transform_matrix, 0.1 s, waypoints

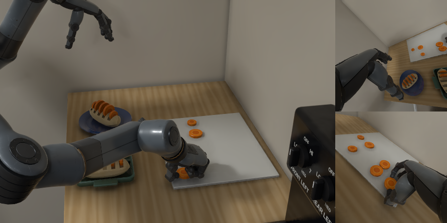R 587 -335 908, 1 23 -97, 99 -11 -2, 21, tips 17 20 107, 26 71 109, 6 44 70, -13 40 62. L 505 6 1187, 0 0 -100, -100 0 0, 96, tips 17 13 122, 29 -106 123, 6 -107 125, -18 -107 121. Base. Camera 26 -1090 1637, 48 72 -50, 83 -56 0
right matrix: 0.109 0.994 0.010 0.587 0.967 -0.108 0.233 -0.335 0.233 -0.016 -0.972 0.908; gripper: 0.021; thumb: 0.017 0.020 0.107; index: 0.026 0.071 0.109; middle: 0.006 0.044 0.070; ring: -0.013 0.040 0.062
left matrix: 0.001 -1.000 -0.001 0.505 -1.000 -0.001 0.001 0.006 -0.001 0.001 -1.000 1.187; gripper: 0.096; thumb: 0.017 0.013 0.122; index: 0.029 -0.106 0.123; middle: 0.006 -0.107 0.125; ring: -0.018 -0.107 0.121
base: 0.000 0.000 0.000

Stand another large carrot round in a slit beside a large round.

right matrix: 0.110 0.994 0.005 0.587 0.966 -0.108 0.237 -0.335 0.236 -0.021 -0.972 0.918; gripper: 0.018; thumb: 0.018 0.021 0.107; index: 0.026 0.067 0.108; middle: 0.006 0.044 0.069; ring: -0.013 0.041 0.061
